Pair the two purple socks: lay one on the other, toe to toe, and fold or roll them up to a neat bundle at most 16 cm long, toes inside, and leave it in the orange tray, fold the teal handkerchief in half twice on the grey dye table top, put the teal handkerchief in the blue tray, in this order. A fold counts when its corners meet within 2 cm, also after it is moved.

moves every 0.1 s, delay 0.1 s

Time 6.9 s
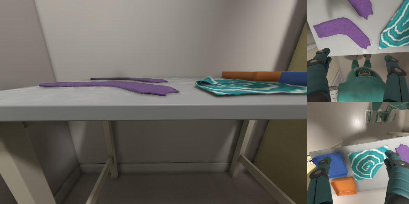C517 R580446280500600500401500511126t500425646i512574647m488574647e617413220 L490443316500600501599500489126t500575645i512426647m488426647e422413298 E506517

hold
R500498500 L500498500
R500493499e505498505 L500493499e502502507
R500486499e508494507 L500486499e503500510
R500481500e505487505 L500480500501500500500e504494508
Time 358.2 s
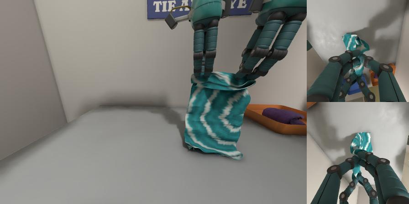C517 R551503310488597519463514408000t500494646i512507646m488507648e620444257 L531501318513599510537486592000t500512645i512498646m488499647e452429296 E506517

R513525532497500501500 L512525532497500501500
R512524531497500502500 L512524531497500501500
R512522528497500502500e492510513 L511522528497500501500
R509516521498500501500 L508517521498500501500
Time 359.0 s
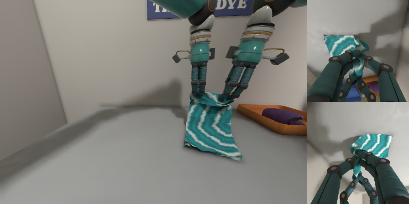C517 R559519330485598511463505407000t500494646i512507646m488507648e615453266 L539517338510600501538495593000t500512645i512498646m488499647e470450298 E506517

hold
hold
R502502502499500500500 L502502503
R503505506498500501500 L503505506499500500500
R504510509497501502500 L504510510497499501500
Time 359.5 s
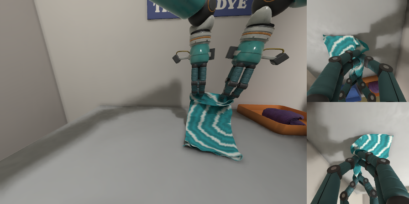C517 R559519330485598511463505407000t500494646i512507646m488507648e615453266 L540518338510599502537495593000t500512645i512498646m488499647e471451298 E506517

R504513510496501502500 L504513512495499502500
R501512503494500502500 L501513503493500503500
R497510493491500503500 L497510492492500503500
R493509483489499505500 L493508483490499504500
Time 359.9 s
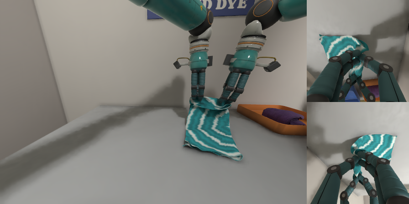C517 R560524333482598505463498407000t500494646i512507646m488507648e613456269 L541523341507600494537503593000t500512645i512498646m488499647e481461294 E506517

R491510476487499505500 L491509476487499505500
R492512474486499505500 L491512473486499506500
R492514475486498505500 L491514473486498506500
R493516476486497505500 L492515474486497505500
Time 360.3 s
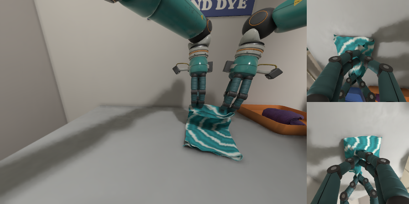C517 R557528324475596486464478409000t500494646i512507646m488507648e613460270 L537527331500597476535522591000t500512645i512498646m488499647e484466293 E506517

R494516478487498505500 L493515476487497504500
R495516482489498504500 L494516480489498504500
R496515486492498503500 L496516485491499503500
R498512491495499502500 L497512490494499502500e516517487
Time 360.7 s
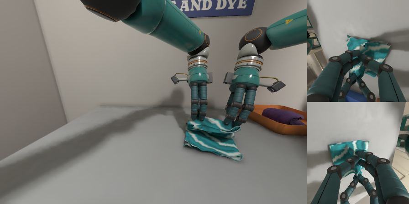C517 R554535314470590467470459414000t500494646i512507646m488508648e612466271 L534533321495591458529541586000t500512645i512498646m488499647e485472292 E506517

R499508495497499501500 L498508494497499502500e510511491
L499503497
R500502499499500500500
hold
